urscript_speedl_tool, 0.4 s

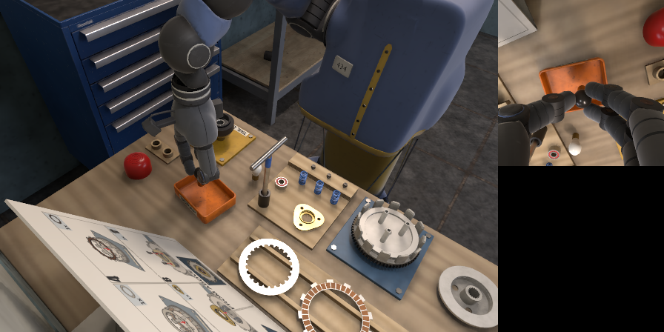R -76 514 453, 0 100 0, -44 0 90, 10, tips 0 -18 175, 15 14 177, -15 15 177. Base. Camera 598, 3 74 67, 100 -4 0

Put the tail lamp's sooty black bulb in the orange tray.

speedl(in_tool([-0.001, 0.002, 0.069, -0.01, 0.02, -0.02]), a=5)
rq_move(255)
set_thumb([0.000, 0.000, 0.000])
set_index([0.000, 0.000, 0.000])
set_middle([0.000, 0.000, 0.000])
set_base([0.000, 0.000, 0.000])
